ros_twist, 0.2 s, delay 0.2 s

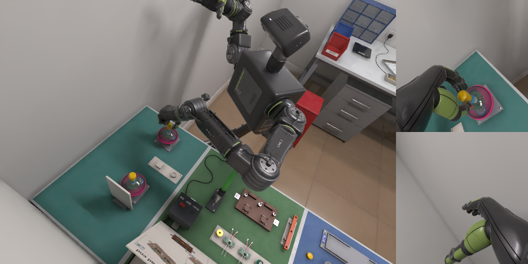R 340 -97 568, 71 70 5, 62 -65 44, 96, tips 15 -12 123, 21 106 124, 4 106 125, -13 107 122, -28 104 102. L 453 20 124, 0 1 -100, -51 86 1, 28, tips 15 -25 124, 24 -69 125, 6 -69 125, -10 -41 62, -22 -39 57. Base. Camera 682 552 856, -36 -50 -79, -91 36 19

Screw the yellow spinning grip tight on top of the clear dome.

right_twist: {linear: {x: -0.003, y: -0.001, z: 0.001}, angular: {x: 0.00, y: 0.00, z: 0.00}}
right_gripper: {position: 0.096}
right_thumb: {thumb_x: 0.000, thumb_y: 0.000, thumb_z: 0.000}
right_index: {index_x: 0.000, index_y: 0.000, index_z: 0.000}
right_middle: {middle_x: 0.000, middle_y: 0.000, middle_z: 0.000}
right_ring: {ring_x: 0.000, ring_y: 0.000, ring_z: 0.000}
right_little: {little_x: 0.000, little_y: 0.000, little_z: 0.000}
left_twist: {linear: {x: 0.002, y: -0.005, z: -0.002}, angular: {x: 0.00, y: 0.00, z: 1.75}}
left_gripper: {position: 0.028}
left_thumb: {thumb_x: 0.000, thumb_y: 0.000, thumb_z: 0.000}
left_index: {index_x: 0.000, index_y: 0.000, index_z: 0.000}
left_middle: {middle_x: 0.000, middle_y: 0.000, middle_z: 0.000}
left_ring: {ring_x: 0.000, ring_y: 0.000, ring_z: 0.000}
left_little: {little_x: 0.000, little_y: 0.000, little_z: 0.000}
cmd_vel: {linear: {x: 0.000, y: 0.000}, angular: {z: 0.00}}
